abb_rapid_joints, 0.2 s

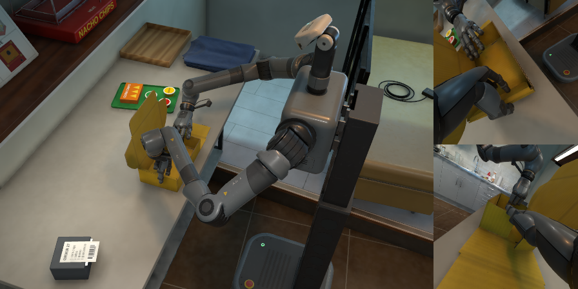R joints 44 42 -52 71 123 -63 -73, 546 -80 888, -19 37 -91, 8 93 36, 27, tips 58 103 74, 33 140 101, 6 153 101, -22 144 97. L joints 33 42 -38 101 63 -86 -37, 532 173 930, -4 36 -93, -12 92 36, 13, tips 17 -26 123, 25 -68 124, 6 -44 70, -13 -40 63. Torso joints 752. Base. Camera -20 1153 2205, 23 -67 -70, -94 -35 2
T_ROB_R: MoveAbsJ [44.2,41.7,-52.2,71.2,122.9,-63.1,-73.1], vmax, fine, tool0;
T_ROB_R: g_MoveTo 26.7;
T_ROB_R: Set_thumb [58.0,102.9,74.3];
T_ROB_R: Set_index [32.9,139.6,100.6];
T_ROB_R: Set_middle [5.6,152.7,101.5];
T_ROB_R: Set_ring [-21.8,143.9,97.2];
T_ROB_L: MoveAbsJ [32.9,42.5,-38.3,101.5,63.3,-85.8,-36.9], vmax, fine, tool0;
T_ROB_L: g_MoveTo 13.4;
T_ROB_L: Set_thumb [16.6,-26.1,123.0];
T_ROB_L: Set_index [25.4,-67.9,124.4];
T_ROB_L: Set_middle [5.6,-44.1,70.5];
T_ROB_L: Set_ring [-13.2,-40.3,62.5];
Set_torso [751.8];
Set_base [0.0,0.0,0.0];

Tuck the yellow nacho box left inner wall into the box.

T_ROB_R: MoveAbsJ [43.8,41.3,-52.9,71.0,122.1,-62.7,-73.6], vmax, fine, tool0;
T_ROB_R: g_MoveTo 29.6;
T_ROB_R: Set_thumb [63.9,100.1,74.8];
T_ROB_R: Set_index [32.9,142.5,96.7];
T_ROB_R: Set_middle [5.6,152.7,101.4];
T_ROB_R: Set_ring [-21.8,144.4,97.0];
T_ROB_L: MoveAbsJ [33.1,42.4,-38.3,101.1,63.4,-85.9,-37.1], vmax, fine, tool0;
T_ROB_L: g_MoveTo 0.3;
T_ROB_L: Set_thumb [17.6,-35.1,121.0];
T_ROB_L: Set_index [24.4,-58.9,122.4];
T_ROB_L: Set_middle [5.6,-44.0,69.3];
T_ROB_L: Set_ring [-13.2,-41.3,61.5];
Set_base [-0.1,0.0,0.0];
